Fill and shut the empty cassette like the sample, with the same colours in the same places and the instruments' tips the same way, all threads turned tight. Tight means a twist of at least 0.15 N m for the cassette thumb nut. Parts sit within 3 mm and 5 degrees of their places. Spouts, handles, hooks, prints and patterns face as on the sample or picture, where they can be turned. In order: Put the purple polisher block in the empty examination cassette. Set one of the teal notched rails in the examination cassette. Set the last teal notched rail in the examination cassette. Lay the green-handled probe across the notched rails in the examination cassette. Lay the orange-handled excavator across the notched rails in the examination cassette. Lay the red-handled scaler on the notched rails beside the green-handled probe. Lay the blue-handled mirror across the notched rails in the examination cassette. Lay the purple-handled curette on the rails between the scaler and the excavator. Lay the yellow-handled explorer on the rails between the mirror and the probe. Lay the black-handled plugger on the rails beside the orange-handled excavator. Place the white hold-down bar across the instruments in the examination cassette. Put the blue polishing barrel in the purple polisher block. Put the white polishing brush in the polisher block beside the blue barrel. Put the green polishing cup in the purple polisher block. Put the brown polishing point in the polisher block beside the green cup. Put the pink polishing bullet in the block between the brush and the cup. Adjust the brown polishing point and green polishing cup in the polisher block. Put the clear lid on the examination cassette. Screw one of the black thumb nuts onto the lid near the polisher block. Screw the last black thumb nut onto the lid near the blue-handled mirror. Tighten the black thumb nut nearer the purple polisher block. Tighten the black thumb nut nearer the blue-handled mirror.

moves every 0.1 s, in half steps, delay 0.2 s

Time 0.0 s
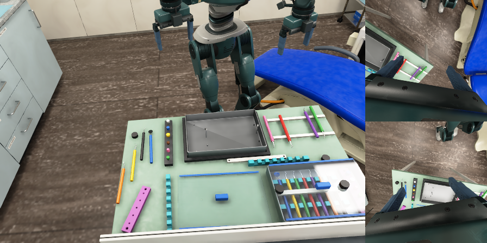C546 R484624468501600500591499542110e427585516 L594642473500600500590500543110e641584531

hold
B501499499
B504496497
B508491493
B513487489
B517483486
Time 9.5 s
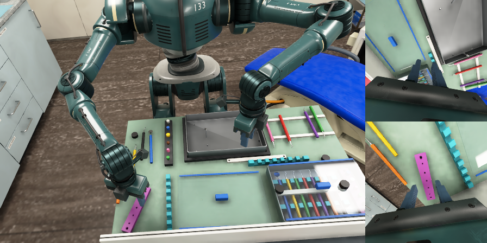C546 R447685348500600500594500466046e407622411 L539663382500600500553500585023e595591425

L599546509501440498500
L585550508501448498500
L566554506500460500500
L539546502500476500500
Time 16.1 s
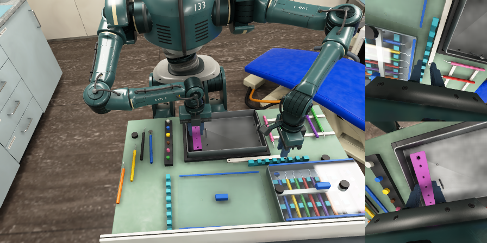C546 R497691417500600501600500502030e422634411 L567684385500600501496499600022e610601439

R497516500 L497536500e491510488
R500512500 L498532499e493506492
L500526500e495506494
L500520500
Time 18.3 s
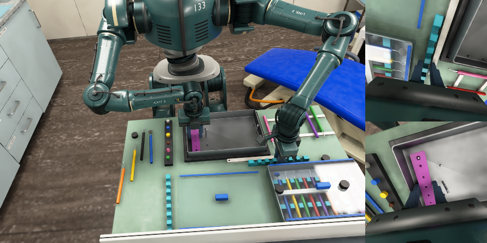C546 R496694417500600501600500502036e421636412 L567695385501600500497500600015e607605436

R500496500 L500496500
R500488500 L502484501
R500470500 L499466502
R498442499 L494444508
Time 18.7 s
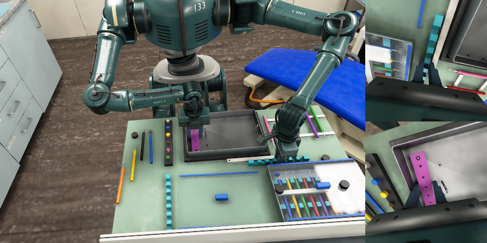C546 R496694417500600501600500502033e421636412 L567694385501600500497500600013e607605436

R497424488500500500492 L482434524
R488422466 L461442548502500501500
R478436440 L443460567
R469464418 L434474576
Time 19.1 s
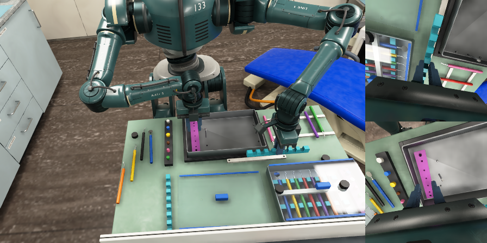C546 R495681415500600501600500502025e421631410 L564682388500600500497500600013e610600439

R465490405 L433482580e495486496
R463502401e477480500 L433482580
R463504401500498500500 L433482580
R464504402 L433482580
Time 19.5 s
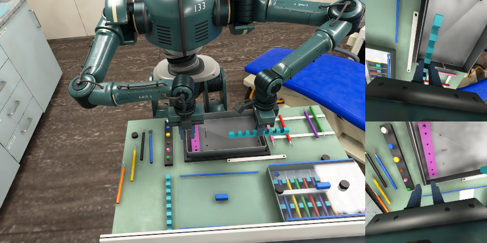C546 R488674397500600501600500502025e415625409 L549677405500600500497500600013e610597440

R464506402 L436494580
R464504402 L441516573
R464504402 L451542561
R464504402498498499500 L470564535
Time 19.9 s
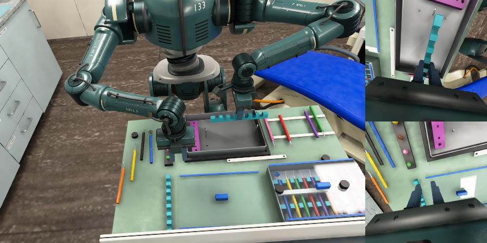C546 R481675375500600502600500503025e414622409 L535674422500600500497500600013e606595434

R467512409 L489568514
R475530428 L498552503
R484542452 L500530500
R493540477 L500512500
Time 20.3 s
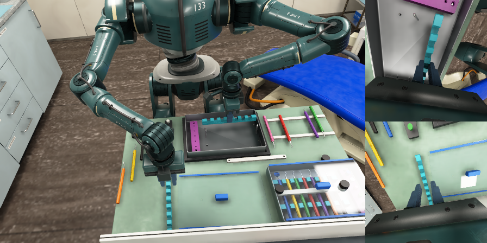C546 R474677355501600502600499504025e419620407 L529687428500600501497499600013e599604427

R498528493
hold
R502504501
hold
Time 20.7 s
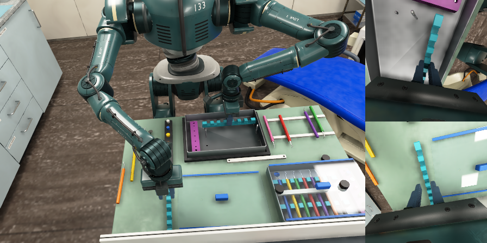C546 R472684350501600501600499504025e424623407 L529690428500600500497500600013e598606426

hold
hold
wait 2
R498508499e501496498 L503502500
R500518497 L507506500
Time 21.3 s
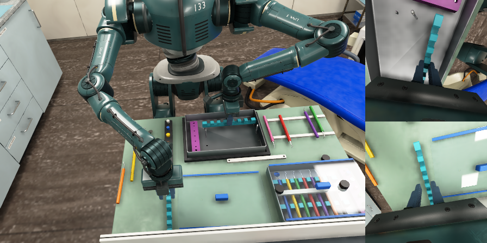C546 R472685350501600501600499504025e424623407 L529690428500600500497500600013e598606426

R502526497 L508512499
R501532498 L506518499
R500534500 L503518500
R500532500500498500500 L502512501500500500500
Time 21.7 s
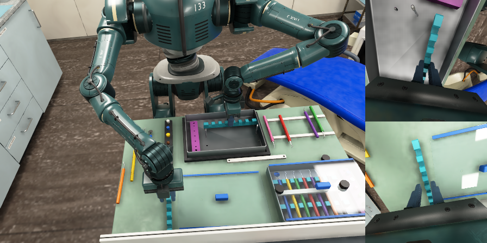C546 R472689350501600501600499504025e425624407 L531691428500600500497500600013e599607427

R501524498 L503510500
R503518500
R500510500
R500504500
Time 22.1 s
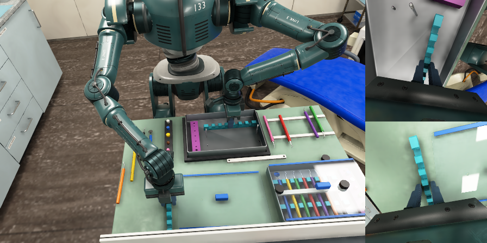C546 R472695350501600501600499504025e427627408 L531694428499600500497500600013e599608427

hold
hold
L500500500
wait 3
R500500500500500500475 L500500500500500500510
L500500500500500500509
hold
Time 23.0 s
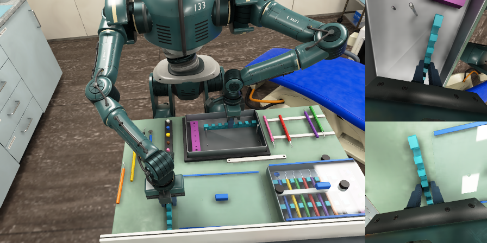C546 R472696350501600501600499504025e427627408 L531694428499600500497500600013e599608427

hold
hold
R500490500 L500490500
R500476500 L503478500500500500492
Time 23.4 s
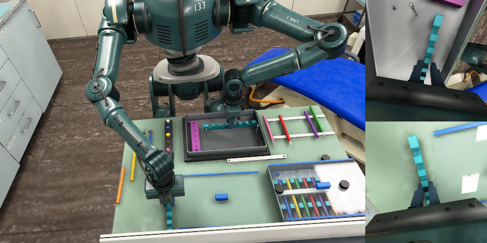C546 R472696350501600501600499504014e427627408 L531694428499600500497500600022e599608427

R508452506500494500500 L517460501500492500500
R518434519500486500500 L534446501500482500500
R541444542500470500500 L563456503500466500500
R564468562500452500500 L592478502500452500500
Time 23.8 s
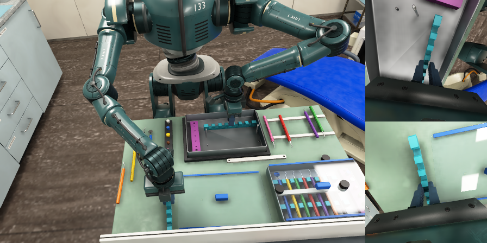C546 R473691350501600501600499506014e426625408 L532689428499600500495500600014e602606429

R577488574502442501500 L608492505500444500500
R580494577502440501500e522498497 L609494506500442500500
R577498577500440500500e525496497 L608494505501442498500
R577496577500440500500 L607494502501444498500
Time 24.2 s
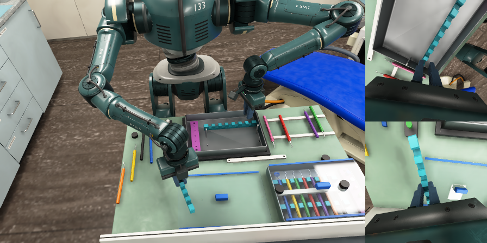C546 R485682362501600501593499538014e425623407 L550682429499600500463500593014e617603451

R577496577501440498500 L607494502501444498500
R578496575501440498500 L609494503500444497500
R580496577500440500500 L609494503500442497500
R579496578500442500500 L608494505500442500500e491518584
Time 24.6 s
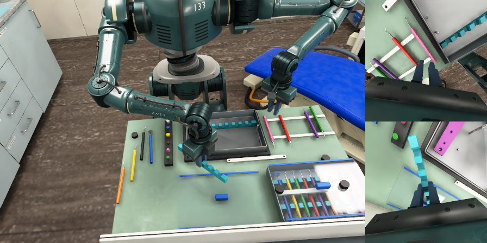C546 R502681380500600500566499575014e432623407 L573681430499600500427499568014e625605480

R577498577500442500500 L609494503500444500500e489522570
R577500574500442500500 L607494502500444500500
R565520563500450500500 L596504503501448498500
R546544545500464500500 L579518503500458497500
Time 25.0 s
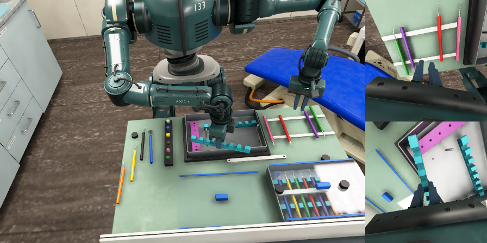C546 R519681397500600500527500596014e444623408 L597680431499600499405499531014e623608500

R526548525501480498500 L550526501500474497500
R508538509 L520526500
R499522502 L504518498500498500500
R498508499
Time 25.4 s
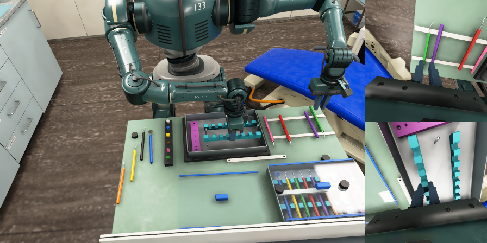C546 R529688407500600500499500600014e454627411 L614683432499600500400499500014e622609504

hold
hold
hold
hold
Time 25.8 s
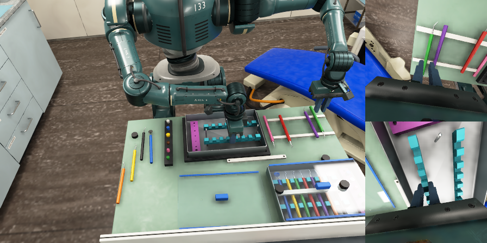C546 R529691407500600501499499600014e454628412 L614685432499600500400499499014e623609503

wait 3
R503502500 L500510500
R507506500 L500520500501498498500
R508512499 L500528500
R506518499 L501532498500498500500
R503518500e509500502 L500530500
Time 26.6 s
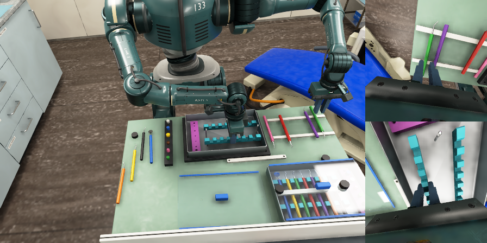C546 R530692407500600501499499600014e455629412 L614687432500600500400500499014e623608502

R500512500 L500524500
R500506500500500500500 L500520500
L500518500
hold
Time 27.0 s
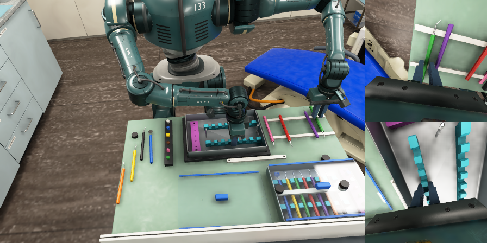C546 R531695407500600500499500600014e457629412 L614693432500600500400500498014e624608499

hold
hold
R500502500502500501510 L500500500500500500486
R500502500502500501508
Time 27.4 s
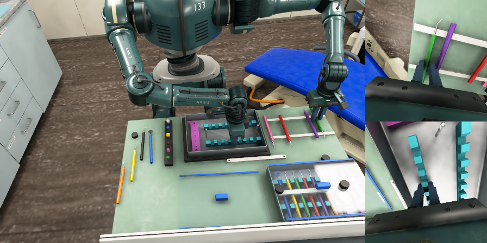C546 R531695407500600501499499600014e456629412 L614696432500600500400500498014e624607498

hold
hold
R500492500 L500494500
R500480500 L500484500
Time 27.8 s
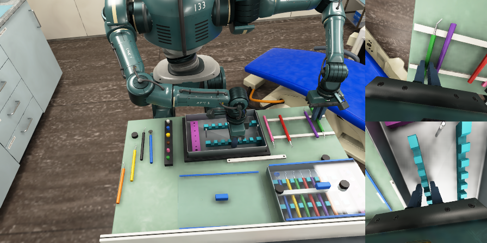C546 R531695407500600501499499600022e457629413 L614696432500600500400500498009e624607498

R497458498500498500500 L491466498
R491432495500496500500 L477448497
R467428487500486500503 L451448495
R431450475500470500500 L421468492
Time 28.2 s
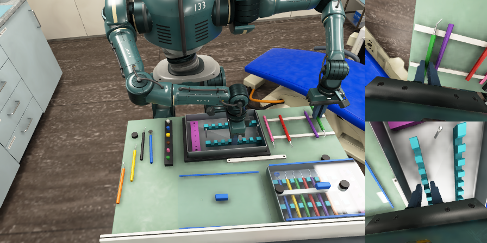C546 R531691407500600501498499600022e456627412 L614692432500600500400500498009e623608500

R404476464500460500500 L402486490
R397494461500456500500 L396492488
R397500461500454500500 L397494489
R397500461502454501500e404482500 L397494489
